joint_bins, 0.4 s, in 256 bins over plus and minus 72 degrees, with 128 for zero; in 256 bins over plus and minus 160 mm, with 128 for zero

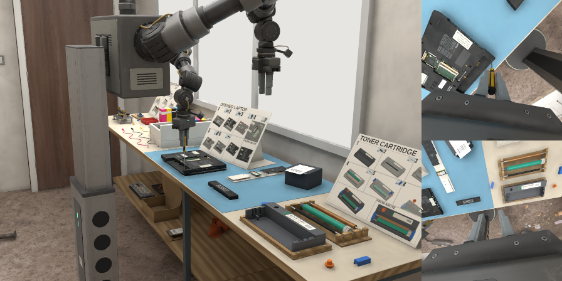R joints 128 40 -124 123 -69 20 -12, 449 -290 1242, 0 0 -100, 0 -100 0, 30. L joints 81 23 -122 123 -63 -26 -59, 350 180 957, 0 0 -100, -91 -42 0, 14. Torso joints 930. Base. Camera -498 -1609 1457, 47 85 -24, 88 -48 0

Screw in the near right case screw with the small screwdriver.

128 128 128 128 128 128 128 69 124 129 133 128 122 126 216 0 128 128 128 128
